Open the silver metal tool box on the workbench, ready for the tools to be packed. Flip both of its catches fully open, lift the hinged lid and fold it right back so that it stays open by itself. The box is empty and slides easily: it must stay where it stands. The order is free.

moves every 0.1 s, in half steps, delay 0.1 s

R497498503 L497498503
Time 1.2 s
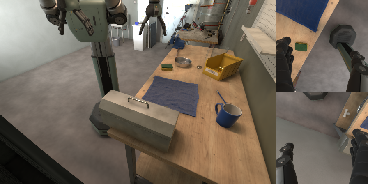C538 R424537417500600500600500498126t500425645i523574647m500574647r477574647e365463469 L524548456500600500400500503126t500576645i523426647m500426647r477426647e448462470

Li500498499r500498499
Li500490495r500490495
Li500486493r500486493
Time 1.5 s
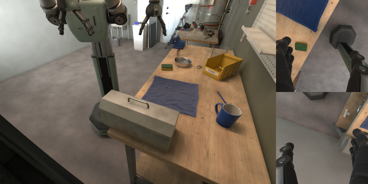C538 R424537417500600500600500498126t500425645i523574647m500574647r477574647e366463469 L524548456500600500400500503126t500576645i523423645m500426647r477423645e448462470

Li500480489r500480489
Li500485491r500485491
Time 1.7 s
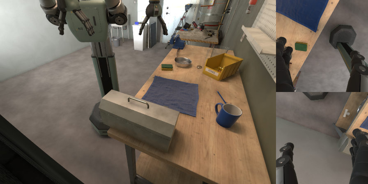C538 R424537417500600500600500498126t500425645i523574647m500574647r477574647e366463469 L524548456500600500400500503126t500576645i523412640m500426647r477412640e448462470

Li500487491r500487491
Li500491493r500491493
